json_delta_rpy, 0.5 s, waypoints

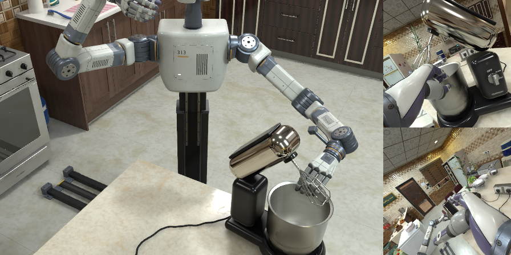R 374 -122 633, 7 96 -28, 99 -3 15, 96, tips 15 -12 123, 21 106 124, 4 106 125, -13 107 122, -28 104 102. L 729 337 169, 33 -51 -79, -71 42 -57, 0, tips 18 -52 121, 22 -67 125, 5 -59 124, -13 -58 120, -27 -69 109. Base. Camera 1720 -14 1082, -82 0 -57, 0 100 0

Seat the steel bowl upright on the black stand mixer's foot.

{"right": {"position": {"x": -0.3, "y": -0.2, "z": 0.1}}, "left": {"position": {"x": 0.9, "y": -0.2, "z": 0.4}, "rotation": {"roll": 0.1, "pitch": -0.1, "yaw": 0.0}, "grip": 0.05, "thumb": {"thumb_x": -0.6, "thumb_y": 5.6, "thumb_z": 0.1}, "index": {"index_x": -0.3, "index_y": -5.8, "index_z": 0.2}, "middle": {"middle_x": -0.1, "middle_y": -5.7, "middle_z": 0.4}, "ring": {"ring_x": 0.2, "ring_y": -5.1, "ring_z": 0.2}, "little": {"little_x": 0.3, "little_y": -6.1, "little_z": 0.0}}, "base": {"forward": 0.0, "left": 0.1, "turn_left": 0.0}}
